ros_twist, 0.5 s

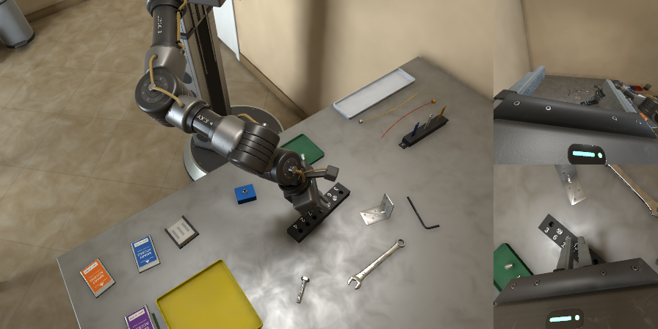R 557 -582 54, 45 23 -86, 44 -90 0, 10. L 424 -104 547, 70 -72 -7, -72 -69 -3, 110. Camera 637 -1060 862, -30 52 -80, 92 38 -9

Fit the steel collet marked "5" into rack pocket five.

right_twist: {linear: {x: 0.000, y: -0.001, z: -0.018}, angular: {x: 0.00, y: 0.00, z: 0.00}}
right_gripper: {position: 0.000}
left_twist: {linear: {x: 0.000, y: 0.000, z: 0.000}, angular: {x: 0.00, y: 0.00, z: 0.00}}
left_gripper: {position: 0.110}
